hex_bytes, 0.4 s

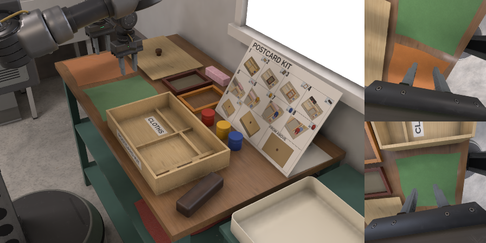R -205 699 1299, 0 100 0, -81 0 -59, 40. L -334 700 1475, 0 100 0, -80 0 -60, 40. Base. Camera 842, 0 59 81, 100 0 0

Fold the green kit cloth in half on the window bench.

7FB8007FC800800800A39800800800800800800A358008006A1
